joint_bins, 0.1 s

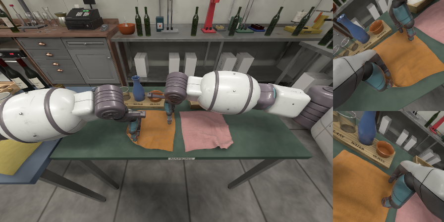R joints 107 36 -86 116 52 -87 83, 665 -16 848, -18 2 -98, 98 -5 -18, 37, tips 21 18 153, 21 98 155, 9 54 92. L joints 99 56 -79 133 58 -87 72, 544 145 847, -30 1 -95, -95 6 30, 4, tips 21 -41 154, 24 -75 155, 8 -54 93. Torso joints 383. Base. Head 0 46. Camera 233 0 1334, 70 0 -72, 0 -100 0

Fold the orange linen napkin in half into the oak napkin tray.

128 128 128 128 128 128 128 80 128 128 128 128 128 128 128 128 128 128 128 128 128 128 128 128 9 128 128 128 128 128 128 128 128 128 128 128 128 128 128 128
